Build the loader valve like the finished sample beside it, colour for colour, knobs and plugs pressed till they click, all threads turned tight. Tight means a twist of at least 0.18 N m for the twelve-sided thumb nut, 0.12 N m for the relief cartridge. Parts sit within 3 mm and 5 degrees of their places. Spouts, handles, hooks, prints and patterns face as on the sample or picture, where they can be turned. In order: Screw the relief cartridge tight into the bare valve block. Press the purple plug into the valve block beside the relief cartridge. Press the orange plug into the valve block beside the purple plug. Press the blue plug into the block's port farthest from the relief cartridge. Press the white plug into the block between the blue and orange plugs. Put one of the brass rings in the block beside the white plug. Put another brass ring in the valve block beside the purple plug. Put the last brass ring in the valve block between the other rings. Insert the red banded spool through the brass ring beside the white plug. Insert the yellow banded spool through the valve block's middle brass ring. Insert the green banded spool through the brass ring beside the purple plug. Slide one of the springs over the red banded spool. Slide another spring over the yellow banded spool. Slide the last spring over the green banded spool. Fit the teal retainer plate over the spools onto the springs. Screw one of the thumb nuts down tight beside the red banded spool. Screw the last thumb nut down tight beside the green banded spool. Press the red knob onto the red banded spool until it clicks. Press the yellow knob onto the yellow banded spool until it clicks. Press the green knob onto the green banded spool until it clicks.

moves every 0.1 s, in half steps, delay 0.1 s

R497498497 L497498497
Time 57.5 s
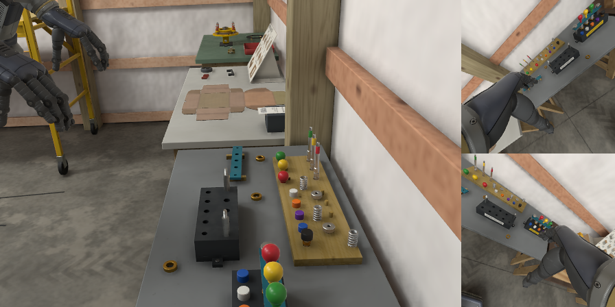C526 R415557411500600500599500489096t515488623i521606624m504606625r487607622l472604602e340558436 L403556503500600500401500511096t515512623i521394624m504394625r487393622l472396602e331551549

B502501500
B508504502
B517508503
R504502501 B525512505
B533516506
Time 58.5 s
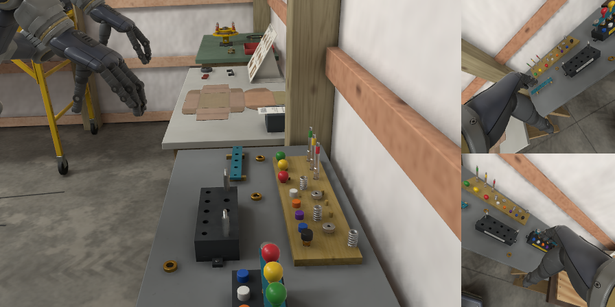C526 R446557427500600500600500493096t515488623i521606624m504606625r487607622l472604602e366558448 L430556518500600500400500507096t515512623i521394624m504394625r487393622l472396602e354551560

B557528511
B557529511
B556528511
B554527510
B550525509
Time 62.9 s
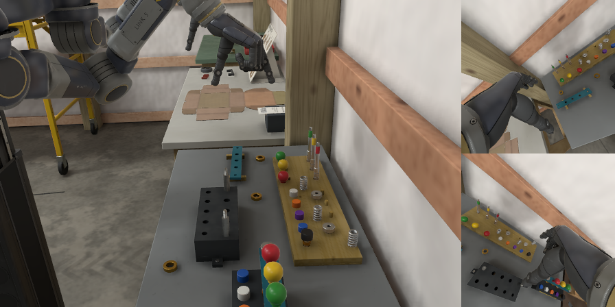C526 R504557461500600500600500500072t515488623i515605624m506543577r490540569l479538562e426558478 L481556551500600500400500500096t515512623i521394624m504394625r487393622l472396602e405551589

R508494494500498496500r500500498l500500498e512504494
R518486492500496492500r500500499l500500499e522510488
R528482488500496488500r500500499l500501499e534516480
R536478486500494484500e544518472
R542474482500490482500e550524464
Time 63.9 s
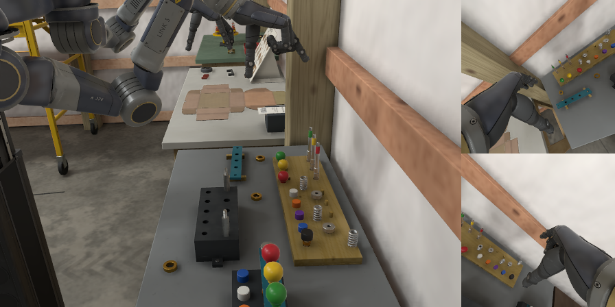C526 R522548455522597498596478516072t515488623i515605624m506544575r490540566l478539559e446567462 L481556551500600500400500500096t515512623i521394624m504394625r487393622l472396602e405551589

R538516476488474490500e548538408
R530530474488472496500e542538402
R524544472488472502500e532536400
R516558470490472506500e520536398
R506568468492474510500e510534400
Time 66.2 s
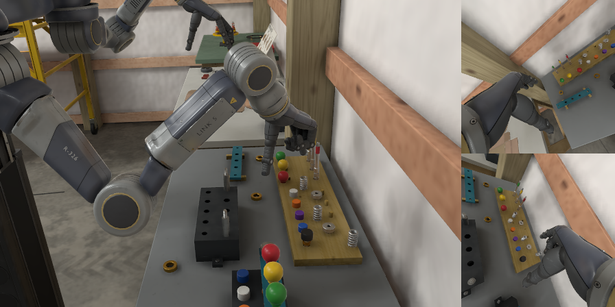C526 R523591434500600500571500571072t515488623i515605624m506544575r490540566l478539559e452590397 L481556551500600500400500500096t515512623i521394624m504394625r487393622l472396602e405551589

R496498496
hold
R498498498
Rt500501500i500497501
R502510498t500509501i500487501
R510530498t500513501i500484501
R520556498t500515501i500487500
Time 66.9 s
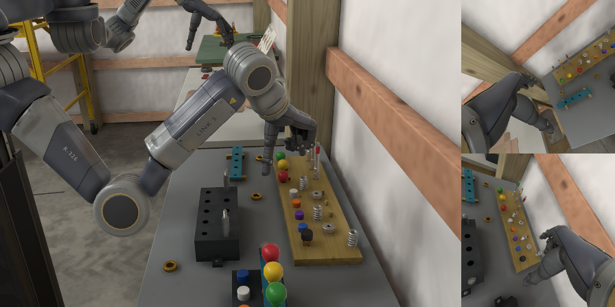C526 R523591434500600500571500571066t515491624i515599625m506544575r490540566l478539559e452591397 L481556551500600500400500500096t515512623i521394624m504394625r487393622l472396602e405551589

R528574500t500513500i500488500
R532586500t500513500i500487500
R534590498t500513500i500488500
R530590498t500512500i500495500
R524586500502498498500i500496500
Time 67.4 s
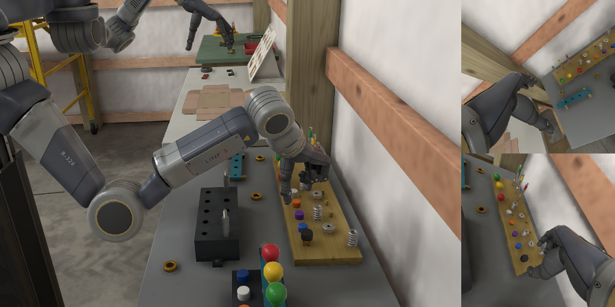C526 R531612434499600500571501571032t515513624i515577625m506544574r490540566l478539559e448594399 L481556551500600500400500500096t515512623i521394624m504394625r487393622l472396602e405551589

R514570500t500508499i501488498m500500499r500500499
R506552498t500501500i500497500m501500500r499500500
R500528498t501509498i501491498m500500499r500500499
R498510498t500499501i499504501m500500501r500500501
hold
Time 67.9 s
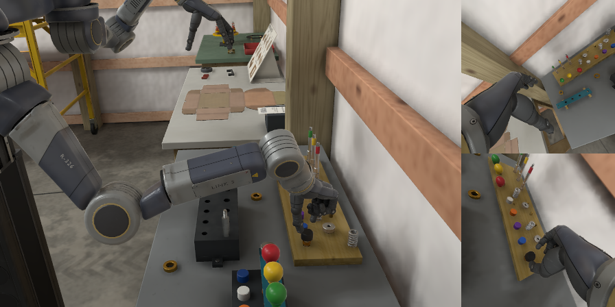C526 R535629434500600500570500571017t515524624i516568625m507543574r490540566l478539559e445596400 L481556551500600500400500500096t515512623i521394624m504394625r487393622l472396602e404551589

Rt499495501
hold
hold
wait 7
R498516498
R498530498498502502500t500505500i500495500
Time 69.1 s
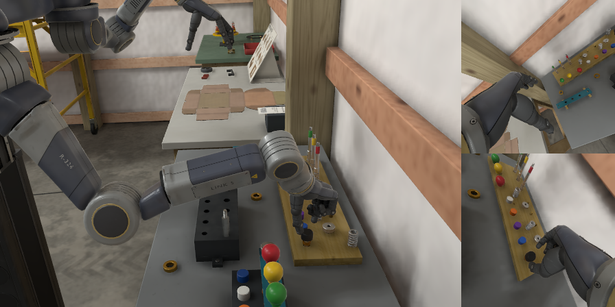C526 R535629434500600500570500571022t515521625i515572625m506543575r490540566l478539559e445597400 L481556551500600500400500500096t515512623i521394624m504394625r487393622l472396602e405551589

R498530498t500506500
R498518498t500506500i500494500
R496508498t500505500i500494500
Rt500505500i500494500
R498500498t500503499i500497499
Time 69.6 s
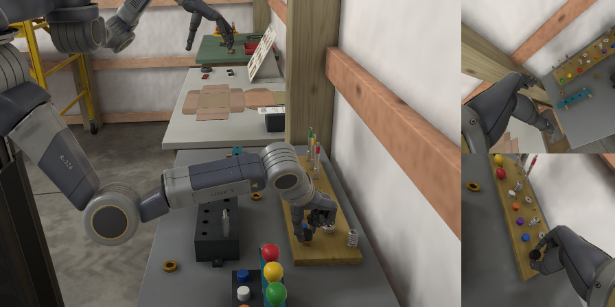C526 R535635434499600500571501571012t515527625i515566626m506543575r490540566l478539559e444597401 L481556551500600500400500500096t515512623i521394624m504394625r487393622l472396602e405551589

Rt501509497i502491497m500500498r500500498l501500499
Rt501516495i502485495m500500497r500500497l501500497
Rt502517495i503483495m500500497r500500497
Rt501517495m500500497r500500497l501500497
Rm500500497r500500497
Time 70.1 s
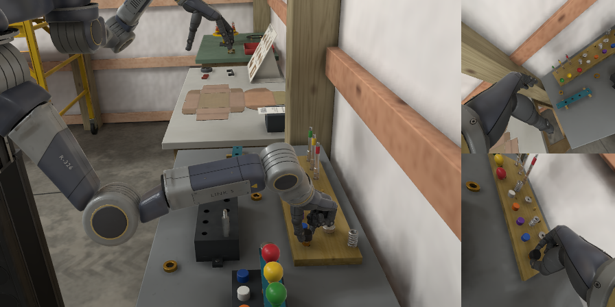C526 R535635434499600500571501571010t515529624i516564625m506544572r490540563l479539557e444597401 L481556551500600500400500500096t515512623i521394624m504394625r487393622l472396602e405551589

Rt502517495m500500497r500500497l500500498
Rm500500497r500500497l500500498
R498494498
R498476498m500500497r500501497l500501498
R496454498
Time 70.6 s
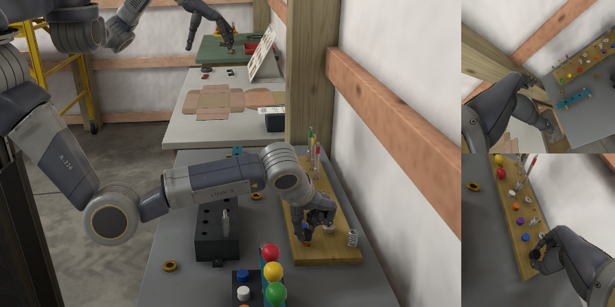C526 R535635434499600499571501571010t515529624i516564626m507544567r490540559l479540553e444597401 L481556551500600500400500500096t515512623i521394624m504394625r487393622l472396602e405551589

R476438498m500500497l500501498
R454432500
R432432500m500501498r500501499l500501499
R418436500
R410440498
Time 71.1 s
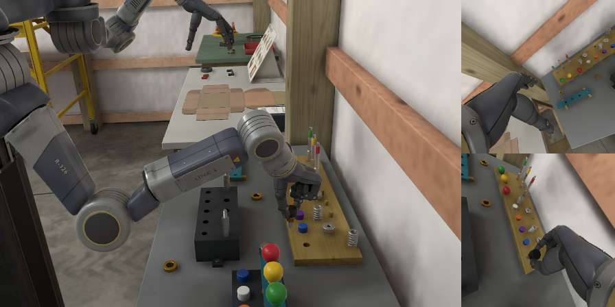C526 R524618434500600500571500570010t515529624i516564626m507544563r490541557l478541551e441599400 L481556551500600500400500500096t515512623i521394624m504394625r487393622l472396602e404551589

R410444498t503517495r499501499
R408446500
R408446500
R404452500
R402466500
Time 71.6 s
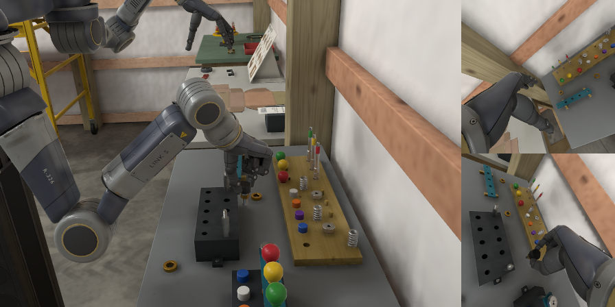C526 R500603434500600500571500570011t516529624i516564626m507545563r490542556l478542551e432605400 L481556551500600500400500500096t515512623i521394624m504394625r487393622l472396602e405551589

R408504498
R420540498
R444568498
R470580500
R488570500
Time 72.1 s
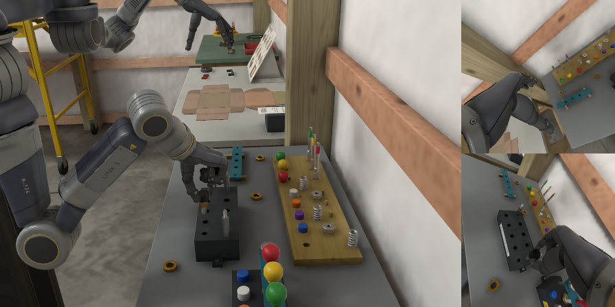C526 R480611434500600500571501570011t516529624i516564626m507545563r490542556l478542551e412611404 L481556551500600500400500500096t515512623i521394624m504394625r487393622l472396602e405551589

R496548498
R498524496
hold
hold
hold
R498498500
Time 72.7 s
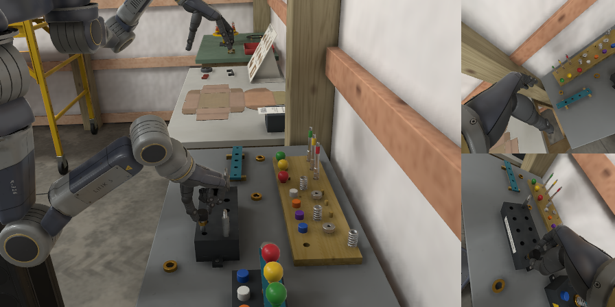C526 R480620434499600499571501571011t516529624i516564626m507545563r490542556l478542551e401612408 L481556551500600500400500500096t515512623i521394624m504394625r487393622l472396602e405551589

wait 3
R498500498
R500504496
R502508496
R500508498
R498508498
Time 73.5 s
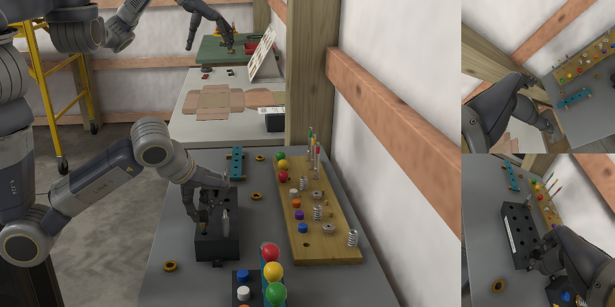C526 R480621434499600499571501571011t516529624i516564626m507545563r490542556l478542551e401612408 L481556551500600500400500500096t515512623i521394624m504394625r487393622l472396602e405551589

R498508498
R498508498
R498508498
R498508498
R498508498
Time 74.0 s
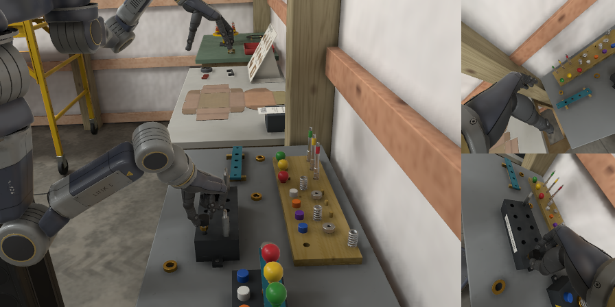C526 R480624434499600500571501571011t516529624i516564626m507545563r490542556l478542551e399612408 L481556551500600500400500500096t515512623i521394624m504394625r487393622l472396602e405551589

R498506498
hold
hold
hold
R498502498500544500500
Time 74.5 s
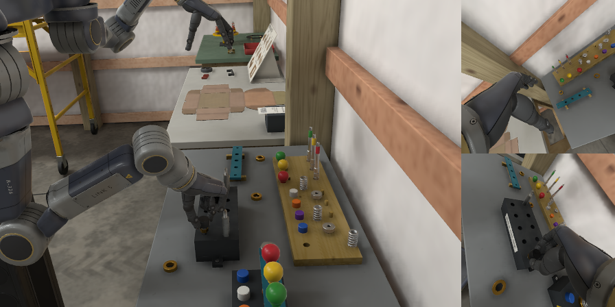C526 R480625434499600500571501571011t516529624i516564626m507545563r490542556l478542551e398612409 L481556551500600500400500500096t515512623i521394624m504394625r487393622l472396602e405551589

R498502498500582500500t502513497i501488496r500501500
R496502498500562498500t500504499i500496499
R494502498t500499500i500501500r500499500
R492502496500504500500t500498500i500502500r500499500
R490502494t500497500i500502500
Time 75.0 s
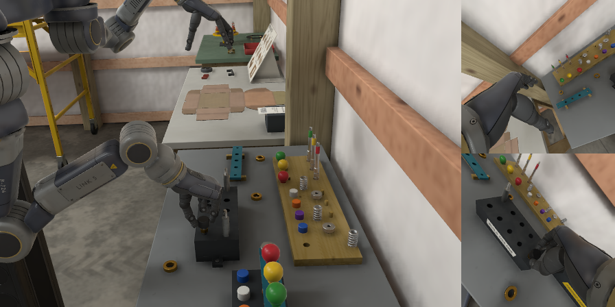C526 R480625434500600500593500538013t516528624i516566626m507545563r490542556l478542551e391612410 L481556551500600500400500500096t515512623i521394624m504394625r487393622l472396602e405551589

R486500494t500495500i501503500
R484498492t500491500i501508499m500499505r500500503l500499504
R482498484i500507499m500498507r500499504l500499503
R482500476i499504499m500499507r500499507l501498506
R484500472t499498500m500500506l500499503
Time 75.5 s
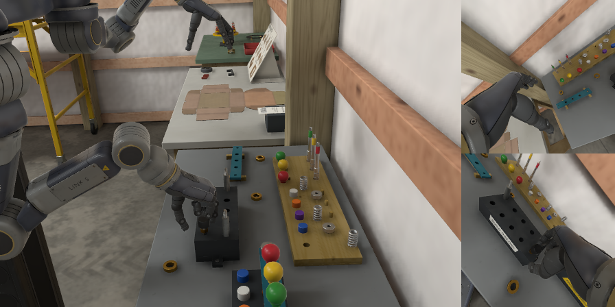C526 R476625432500600500593500537028t516519624i516581625m507543569r490541560l478541554e387611412 L481556551500600500400500500096t515512623i521394624m504394625r487393622l472396602e405551589

R480500476i499495499r500500504l500500503
R474500486i500492500r500500502l500500502
R470500496i500491500m500500501r500500502l501499502
R472500510i501491500l501500501e476492514
R478500524i502493500l501500501e482494508
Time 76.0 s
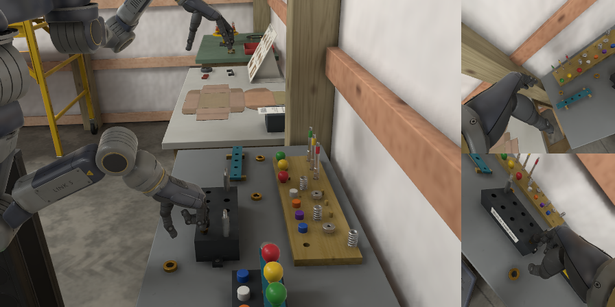C526 R471625427500600500593500536028t515517624i514577625m507543574r490540565l478539559e380610415 L481556550500600500400500500096t515512623i521394624m504394625r487393622l472396602e405551589

R490500532e494498498
R504500532i501501501
R516502524i501504501
R522502514i500507501
R526500502i499510501
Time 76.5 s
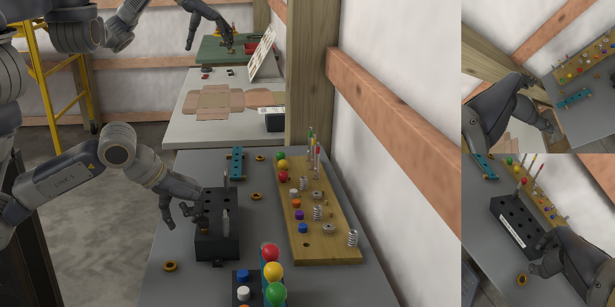C526 R470625435499600500593501538023t515517624i517567625m507543574r490541566l479539559e379609414 L481556551500600500400500500096t515512623i521394624m504394625r487393622l472396602e405551589

R528500492i498511501
R524500480i498511501
R516500470
R502500468i498500500
R492500472i498497500
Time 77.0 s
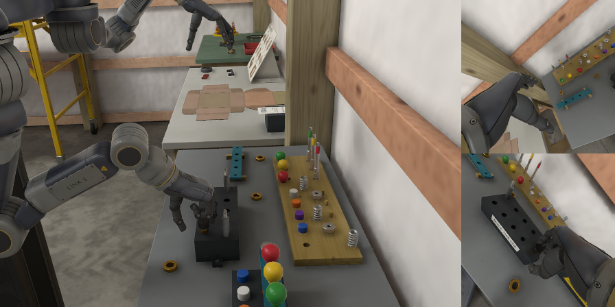C526 R476626432500600500593500538030t515518624i515583626m507543574r490541566l479539559e386611413 L481556551500600500400500500096t515512623i521394624m504394625r487393622l472396602e405551589

R484500478i499494499
R478500484i500492499
R474500496i501492499
R472498508i502492500
R476498522i502494500
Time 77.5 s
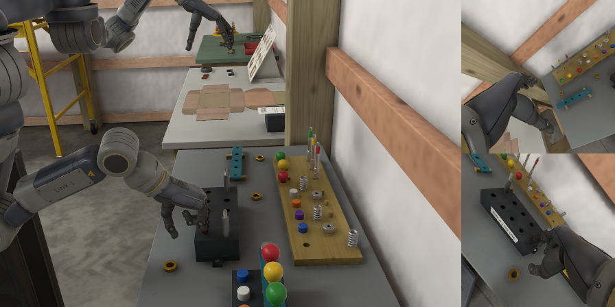C526 R472626427500600500593500536028t515517624i513577625m507543574r490541566l479539559e381610415 L481556550500600500400500500096t515512623i521394624m504394625r487393622l472396602e405551589

R486500530i501497500
R500502532i501501501
R510502528
R520502518i500507501
R526500508i499509501
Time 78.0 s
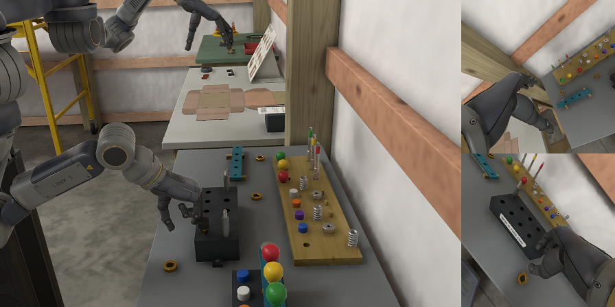C526 R470626435500600500593500537023t515517624i516568625m507543574r490541566l479539559e378609415 L481556551500600500400500500096t515512623i521394624m504394625r487393622l472396602e405551589

R528500494i499511501
R526500482i498511501
R518500472i498508500
R508500468i498501500
R496500472i498497500
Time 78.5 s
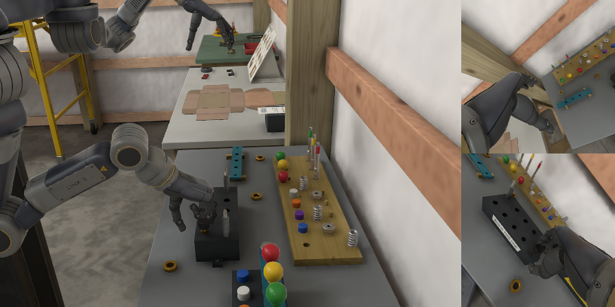C526 R476626433500600500593500538031t515518624i515583626m507543574r490541566l479539559e385611413 L481556551500600500400500500096t515512623i521394624m504394625r487393622l472396602e405551589

R488500478i499495500
R480500484i500493499
R474500490i501492499
R472500502i502491499
R472500516i502492500
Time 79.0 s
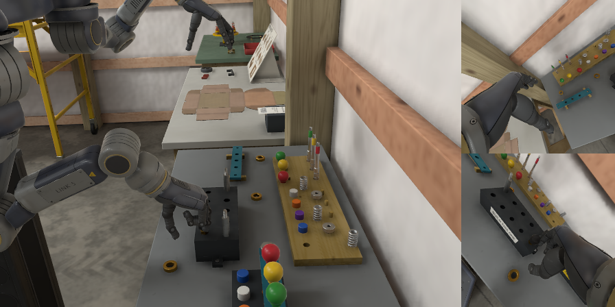C526 R472626427500600500593500537029t515517624i513579625m507543574r490541566l479539559e381610415 L481556551500600500400500500096t515512623i521394624m504394625r487393622l472396602e405551589

R482500528i502495500
R494500532
R508500528i501503501
R518502522i500505501
R524502512i499508501
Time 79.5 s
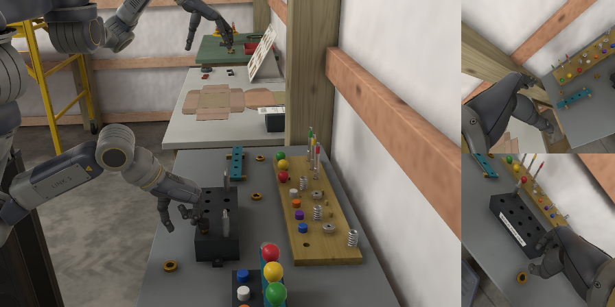C526 R470626434500600500593500537023t515517624i516567624m507543574r490541566l479539559e378609415 L481556551500600500400500500096t515512623i521394624m504394625r487393622l472396602e405551589

R528500500i499511501
R520500494i498511501
Ri497510501
hold
hold
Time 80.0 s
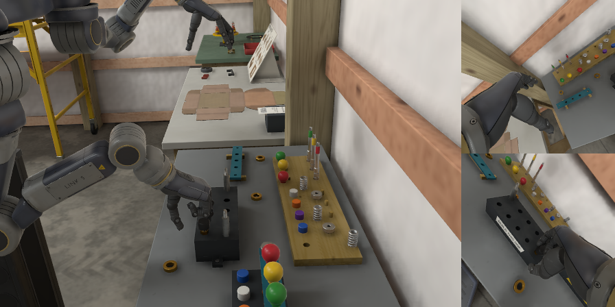C526 R474626435499600500593501538029t515518624i515581626m507543574r490541566l479539559e383611413 L481556551500600500400500500096t515512623i521394624m504394625r487393622l472396602e405551589

Ri499498500
R502498494i499496500
R510500486i499494499
R512500478i499493499
R506500472i500492499
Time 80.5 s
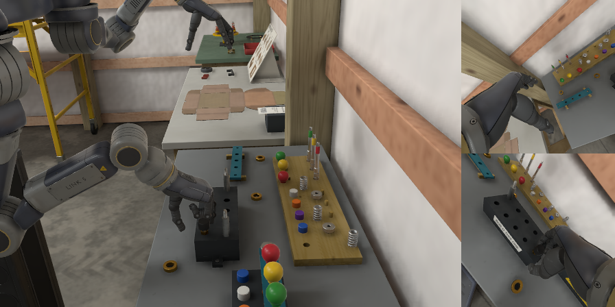C526 R476626434500600500593500538030t515517624i514582626m507543574r490541566l479539559e385611413 L481556551500600500400500500096t515512623i521394624m504394625r487393622l472396602e405551589

R496498474
R484498478i501491500
R478498484
R472498492i502491499
R478498496i502494499
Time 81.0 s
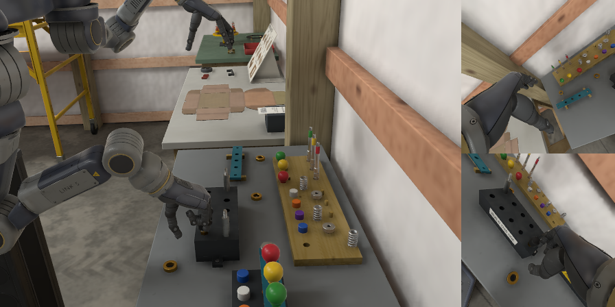C526 R473626428500600500593500537027t515517624i514576625m507543574r490541566l479539559e382610415 L481556551500600500400500500096t515512623i521394624m504394625r487393622l472396602e405551589

R488500502i502496500
hold
Ri501501500
Ri500503500
R496500500i500504501
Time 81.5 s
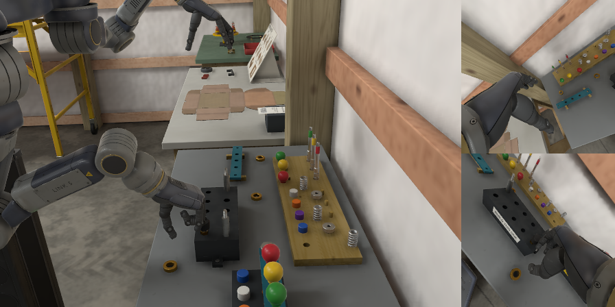C526 R471626428500600500593500537024t515517624i516570625m507543574r490541566l479539559e380609416 L481556551500600500400500500096t515512623i521394624m504394625r487393622l472396602e405551589

R488500508i500506501
R484500516i500506501
R488500524i500506501
R496500528i500507501
R510500524i500508501
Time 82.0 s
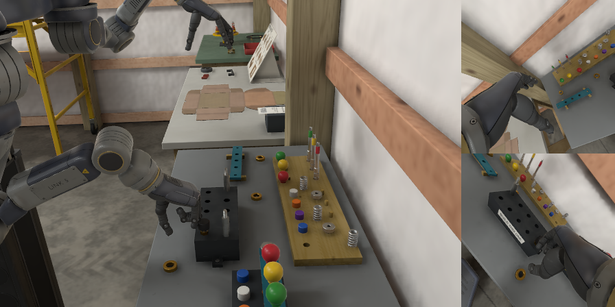C526 R469626432500600500593500537025t515518624i515571625m507543574r490541566l479539559e377609416 L481556551500600500400500500096t515512623i521394624m504394625r487393622l472396602e405551589

R520502516i500509500
R526500506i499510500
R528500496i498509500
R518500492
hold
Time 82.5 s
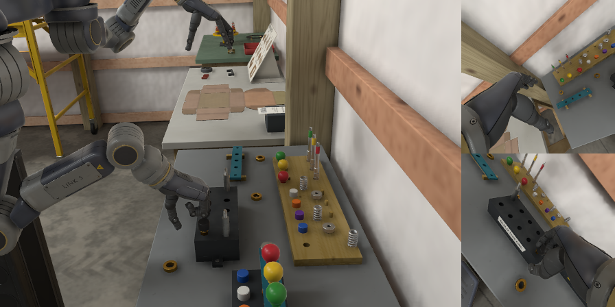C526 R473626436499600500592501538027t515518624i517575625m507543574r490541566l479539559e383610413 L481556551500600500400500500096t515512623i521394624m504394625r487393622l472396602e405551589

Ri497507500
hold
R506498490
R512498482i496506500
R518498476
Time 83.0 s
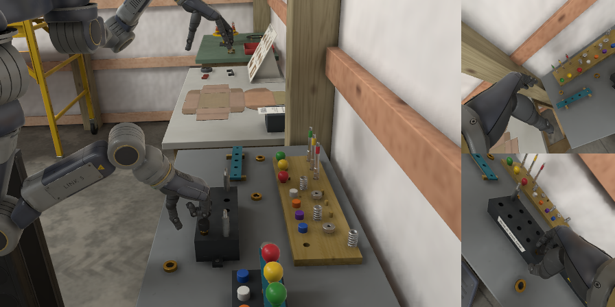C526 R473626436499600500592501539027t515517624i516576625m507543574r490541566l479539559e383611413 L481556551500600500400500500096t515512623i521394624m504394625r487393622l472396602e405551589

R516500466
R508500462
R492500472i499497499
R482498480i501495500
R476498490i502494500
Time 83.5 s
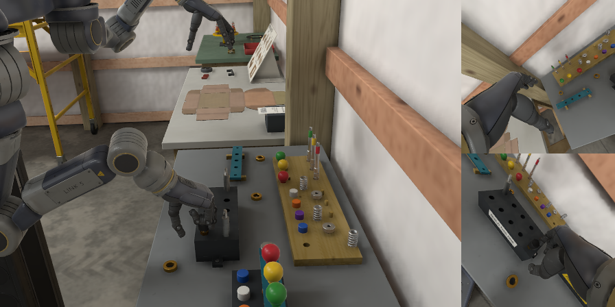C526 R475627429500600500593500537030t515517624i513582625m507543574r490541566l479539559e384611414 L481556550500600500400500500096t515512623i521394624m504394625r487393622l472396602e405551589

R474498494i502492500
hold
R490500502i503490500
Ri503488500
Ri504487499
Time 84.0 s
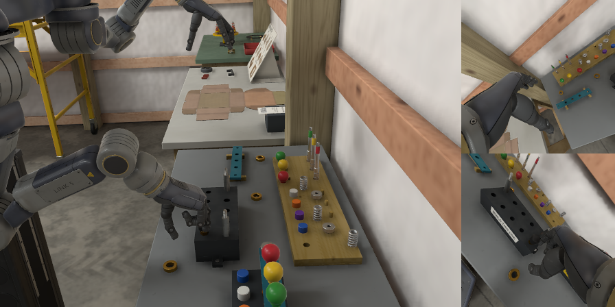C526 R472626427500600500593500536031t515517624i513583625m507543574r490541566l479539559e380609416 L481556551500600500400500500096t515512623i521394624m504394625r487393622l472396602e405551589

Ri504486499
R498498502i504490499
R512494500
R518486496500492500500t500502500i499499500
R512476496500484500500t501511498i499494499m500500498r500500498l500500499
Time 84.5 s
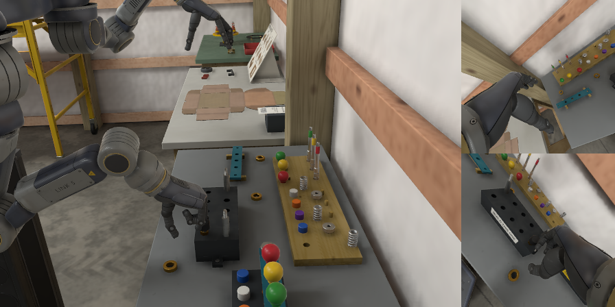C526 R473625428500600500593500538023t515517624i517567624m507543574r490541566l479539559e382610415 L481556551500600500400500500096t515512623i521394624m504394625r487393622l472396602e405551589

R510474506500478500500t501519496i500488497m500500497r500500497l500500497
R516484522500472500500t500500501i499507501m500500501r500500501l500500501
R520498530500470500500r500500502
R520508528500470500500l500500502
R514516520502472500500
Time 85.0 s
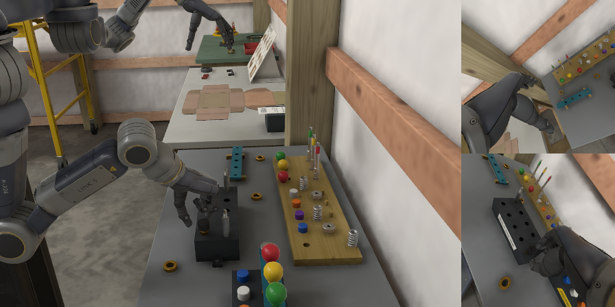C526 R478622432500600499581501559020t515523625i515571625m507543574r490540566l479539560e394612410 L481556551500600500400500500096t515512623i521394624m504394625r487393622l472396602e405551589

R506524508502476500500t500499500
R500522500500484500500t500508499i500496500
R498512498500492500500
Rt500506500
Rt500503500i500496500
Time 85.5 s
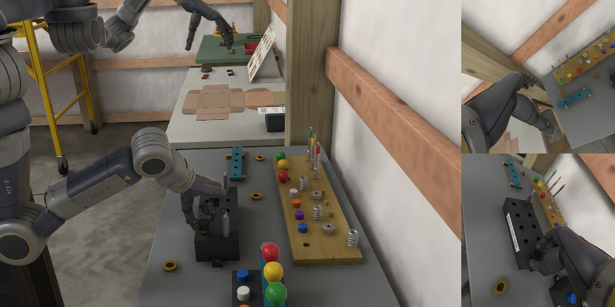C526 R479626435500600499571501571015t515527624i515570625m507543574r490540566l478539560e397612409 L481556551500600500400500500096t515512623i521394624m504394625r487393622l472396602e405551589

Rt500498500
Ri500496500
R500502496i500496500
Rt501508499i501494499
R500502496500522500500t502522494i503481494m500500497r500501498l501500498
R500502496500560502500t503533487i505469486r500500497
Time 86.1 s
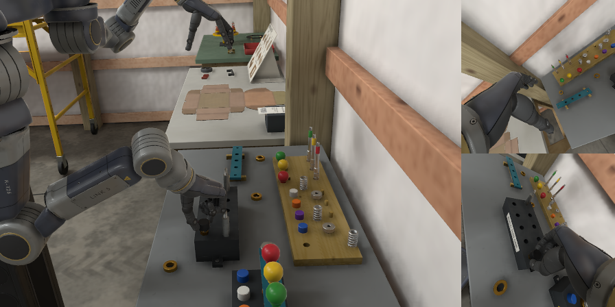C526 R479626435500600500572500570011t515528624i516565625m507543574r490540565l478539560e397612409 L481556551500600500400500500096t515512623i521394624m504394625r487393622l472396602e405551589

R500502496500586502500t505535484i506467484m500500497r500500497l501500497
R500500494500594500500t507536484i505467484m500500497r500500497
R500498492500574498500t511536484m500500497r500500497l501500497
R500498490500538498500t515535484m500500497r500500497
R500498488t519536484m500500497r500500497l500500498
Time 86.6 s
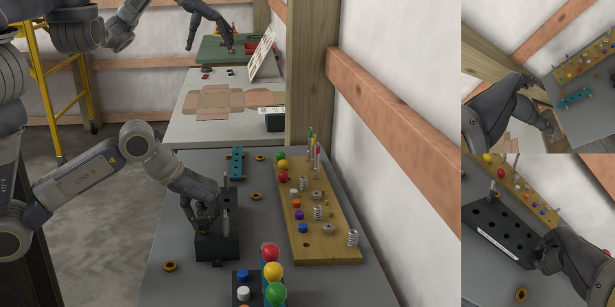C526 R479627436499600500599501512007t504531623i517562624m507543569r490540561l479539555e389612410 L481556551500600500400500500096t515512623i521394624m504394625r487393622l472396602e405551589

Ri504470485m500500497r500501497l500500498
Rt521536483m500500497l500500498
Rt511519495i501484494m500500499r500500499l500500499
Rt499500500i499500500m500500502r500499502l500500501
Rt499498500i499501500
Rt500497500i499502500r500500501
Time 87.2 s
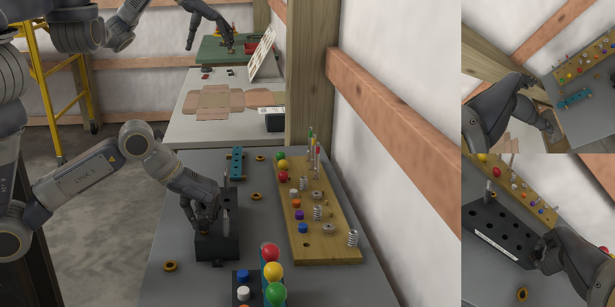C526 R480627436499600501599500510008t504530623i518563625m507543566r490540558l479539553e389612410 L481556551500600500400500500096t515512623i521394624m504394625r487393622l472396602e405551589

R498498492t500497500i499502500
Rt503493500i499506500m500500502r500500502l501500502
R496498498500502500500t506494501i498507500m500500504r500500503l500500502
Rt508497501i498506500m500500505r500500504
Rt507499501i499501500m500500504r500501503l500500502
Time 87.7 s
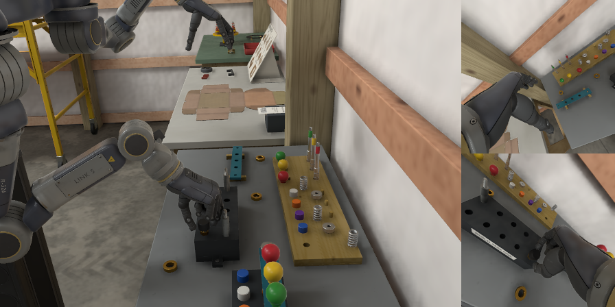C526 R480626434499600500600501509019t507523623i517570625m507543569r491540561l479539555e389612410 L481556551500600500400500500096t515512623i521394624m504394625r487393622l472396602e405551589

R500488498t505504500i499498500m499500503r500501504l501500504
R502468498500498500500t503511499i500491499m499500500r499500501l501500502
R520460508500490500500t502504500i500498500m500500501r499500502l500500502
R550468524500480500500t501497500i500501500r500500501
R576482534500474500500t500494501e612494468
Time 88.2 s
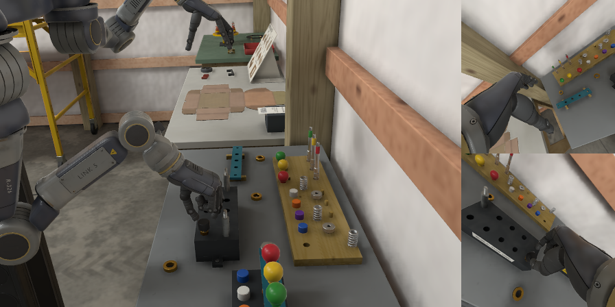C526 R481621435500600500599500512011t515529624i515567625m506543573r490540565l479539559e395612408 L481556551500600500400500500096t515512623i521394624m504394625r487393622l472396602e405551589

R586492538502470500500
R588500538502470498500
R588504542502470498500
R588506542502470498500
R590506542502470498500
